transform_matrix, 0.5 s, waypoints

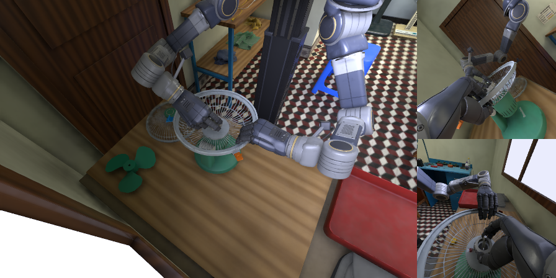R 469 -3 218, -42 24 -87, 37 93 7, 34, tips 15 21 124, 23 68 125, 6 73 126, -10 42 57, -22 41 52. L 466 114 201, 5 -62 -78, 4 78 -62, 0, tips 15 -37 124, 21 -49 124, 5 -50 124, -13 -53 122, -27 -65 109. Base. Camera 788 240 686, -44 -38 -82, -56 82 -8
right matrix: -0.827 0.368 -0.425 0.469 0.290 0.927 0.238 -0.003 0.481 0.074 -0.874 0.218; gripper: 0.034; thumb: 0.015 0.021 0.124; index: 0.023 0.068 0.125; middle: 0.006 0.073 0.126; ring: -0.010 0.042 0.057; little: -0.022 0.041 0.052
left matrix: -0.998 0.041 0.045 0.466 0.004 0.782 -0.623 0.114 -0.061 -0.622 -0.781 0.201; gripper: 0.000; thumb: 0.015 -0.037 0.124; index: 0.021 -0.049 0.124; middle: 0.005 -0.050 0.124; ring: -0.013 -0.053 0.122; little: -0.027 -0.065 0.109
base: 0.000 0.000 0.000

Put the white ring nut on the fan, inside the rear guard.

right matrix: -0.824 0.369 -0.430 0.469 0.286 0.926 0.245 -0.003 0.488 0.079 -0.869 0.204; gripper: 0.019; thumb: 0.015 0.033 0.122; index: 0.023 0.066 0.125; middle: 0.006 0.061 0.122; ring: -0.010 0.043 0.056; little: -0.021 0.041 0.052
left matrix: -0.998 0.042 0.045 0.466 0.004 0.779 -0.627 0.115 -0.061 -0.626 -0.778 0.201; thumb: 0.014 -0.067 0.109; index: 0.019 -0.031 0.115; middle: 0.005 -0.049 0.123; ring: -0.012 -0.050 0.120; little: -0.027 -0.063 0.109
